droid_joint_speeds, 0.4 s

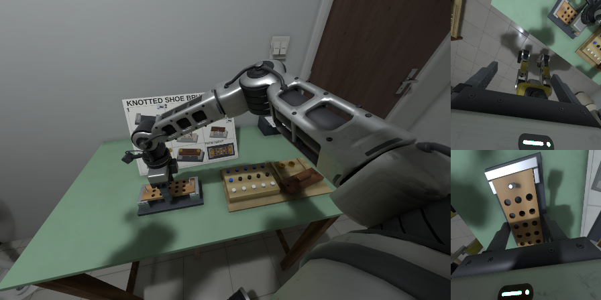R joints 99 13 -118 82 -77 67 -7, 476 -43 58, -1 -1 -100, 94 -33 0, 68. L joints 153 40 -110 107 -39 100 -117, 304 156 407, 0 0 -100, 0 -100 0, 110. Torso joints 387. Base. Head -31 39. Camera 114 -44 472, 67 -40 -63, -52 -86 0

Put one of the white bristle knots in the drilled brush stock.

[0.10, 0.05, 0.05, 0.08, 0.05, 0.08, 0.00, 0.39, 0.00, 0.00, 0.00, 0.00, 0.00, 0.00, 0.00, 0.00, 0.000, 0.000, 0.000, 0.000, 0.00, 0.00]
